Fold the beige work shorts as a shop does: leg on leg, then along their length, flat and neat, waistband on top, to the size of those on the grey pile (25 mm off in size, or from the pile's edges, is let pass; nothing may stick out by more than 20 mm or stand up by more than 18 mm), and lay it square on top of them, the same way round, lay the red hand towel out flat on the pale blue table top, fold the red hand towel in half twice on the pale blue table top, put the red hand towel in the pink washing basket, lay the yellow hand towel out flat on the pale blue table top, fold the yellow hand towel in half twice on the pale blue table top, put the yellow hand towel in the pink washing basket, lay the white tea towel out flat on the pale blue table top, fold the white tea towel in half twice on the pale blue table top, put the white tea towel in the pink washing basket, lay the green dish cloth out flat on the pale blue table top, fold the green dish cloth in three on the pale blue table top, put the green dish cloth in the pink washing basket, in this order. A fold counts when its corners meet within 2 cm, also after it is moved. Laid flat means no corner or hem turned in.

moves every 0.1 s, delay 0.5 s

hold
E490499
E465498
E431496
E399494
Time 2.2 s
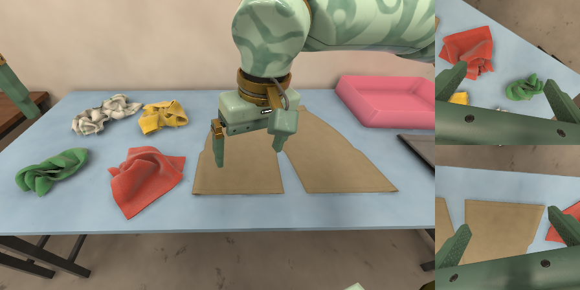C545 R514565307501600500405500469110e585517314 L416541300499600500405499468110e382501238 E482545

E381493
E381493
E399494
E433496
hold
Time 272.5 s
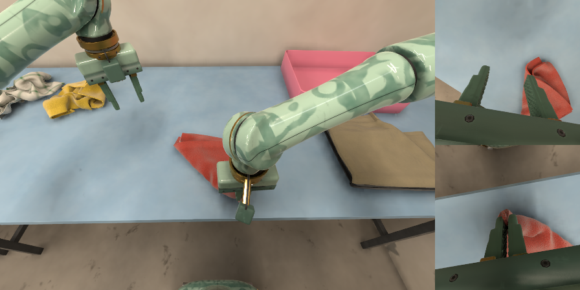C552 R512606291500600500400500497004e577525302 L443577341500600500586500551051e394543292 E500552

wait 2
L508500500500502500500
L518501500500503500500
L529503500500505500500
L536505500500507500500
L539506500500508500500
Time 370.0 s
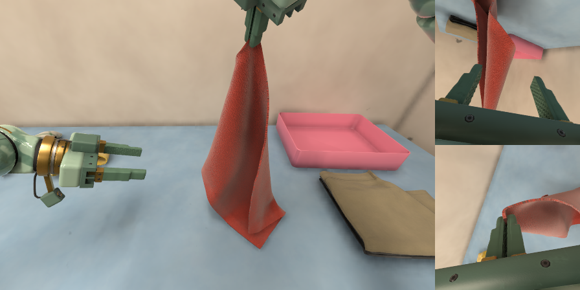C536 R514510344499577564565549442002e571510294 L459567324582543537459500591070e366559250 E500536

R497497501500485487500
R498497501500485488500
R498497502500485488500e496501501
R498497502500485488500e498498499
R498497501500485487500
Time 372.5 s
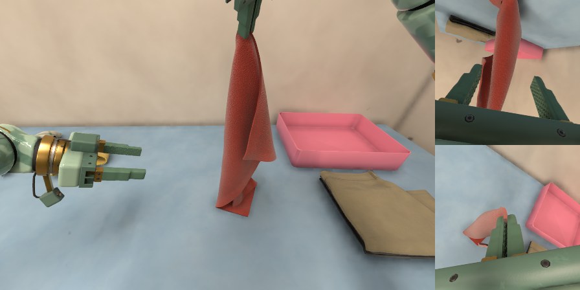C536 R511507346499577564571455555002e566509294 L459567323582543537459500591070e366559250 E500536

hold
hold
hold
hold
hold
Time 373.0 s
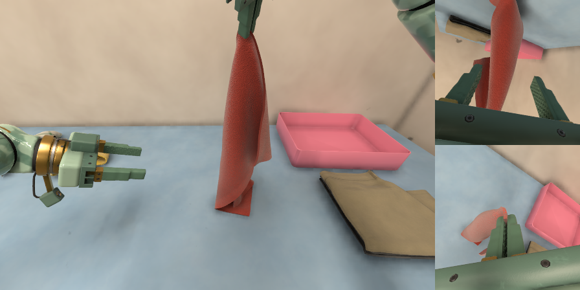C536 R511507346500577564571455555002e566509294 L459567323583543537459500591070e366559250 E500536

hold
hold
hold
hold
hold
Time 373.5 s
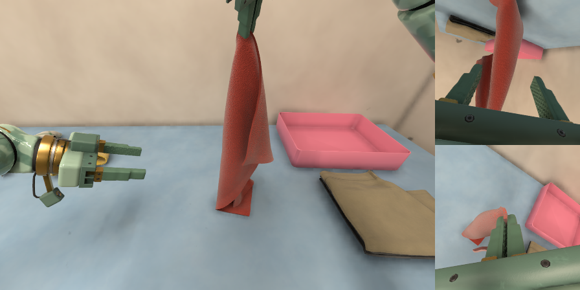C536 R511507346500577564571455554002e566509294 L459567323583543537459500591070e366559250 E500536

hold
hold
hold
hold
hold
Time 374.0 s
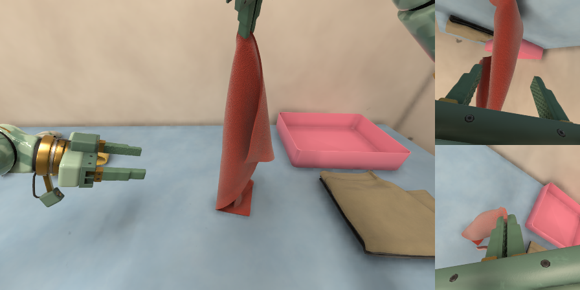C536 R511507346500577564571455554002e566509294 L459567323583543537459500591070e366559250 E500536

hold
hold
hold
hold
hold
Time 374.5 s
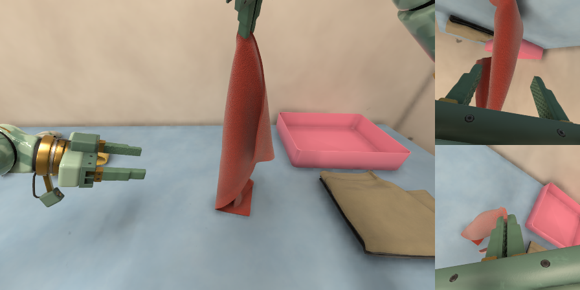C536 R511507346500577564571455554002e566509294 L459567323583543537459500591070e366559250 E500536

hold
hold
hold
hold
hold
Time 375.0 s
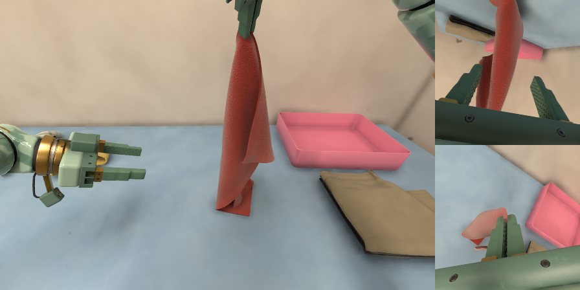C536 R511507346500577564571455554002e566509294 L459567323583543537459500591070e366559250 E500536

hold
hold
hold
hold
hold
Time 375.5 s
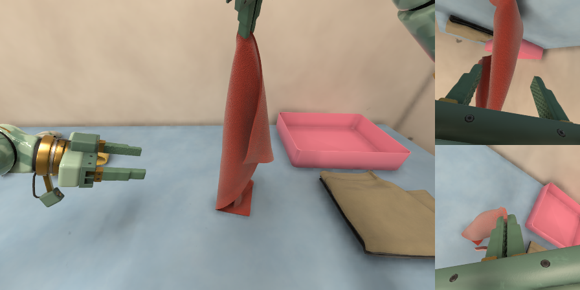C536 R511507346500577564571455554002e566509294 L459567323583543537459500591070e366559250 E500536

hold
hold
hold
hold
hold
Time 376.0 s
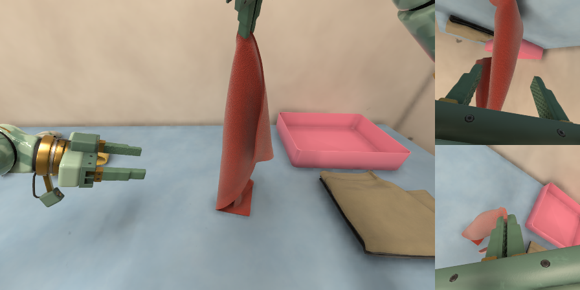C536 R511507346500577564571455554002e566509294 L459567323583543537459500591070e366559250 E500536

hold
hold
hold
hold
hold
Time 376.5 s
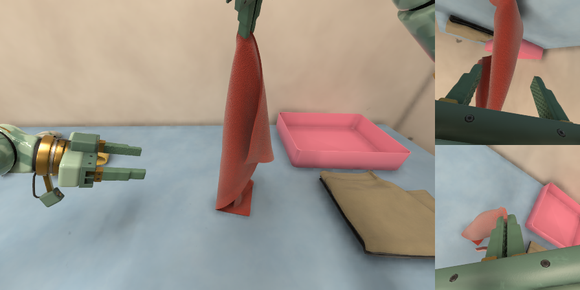C536 R511507346500577564571455554002e566509294 L459567323583543537459500591070e366559250 E500536

hold
hold
hold
hold
hold
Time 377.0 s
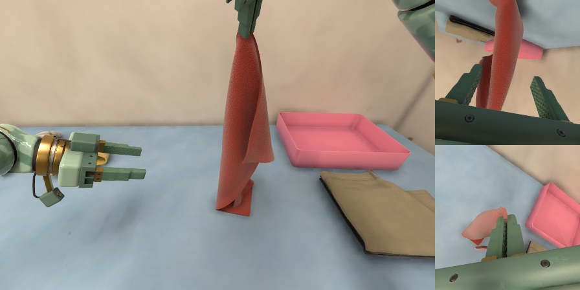C536 R511507346500577564571455554002e566509294 L459567323583543537459500591070e366559250 E500536

hold
hold
L509497492501500498497
L520495484502499496492
R500500499 L531493479502497494500
